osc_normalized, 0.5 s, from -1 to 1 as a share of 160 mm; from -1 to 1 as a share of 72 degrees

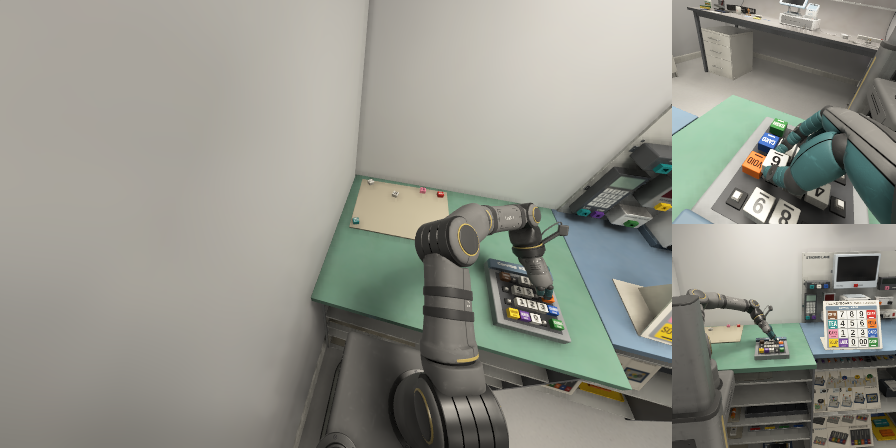R 394 -292 66, -1 -57 -82, -100 2 -1, 7, tips 13 26 104, 14 54 105, 5 37 53. Base. Camera 14 178 638, 62 17 -77, 26 -97 0

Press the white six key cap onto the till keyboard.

[0.000, 0.007, -0.113, 0.011, 0.038, -0.041, 1.00, 0.000, 0.000, 0.000, 0.000, 0.000, 0.000, 0.000, 0.000, 0.000, 0.000, 0.000, 0.000]
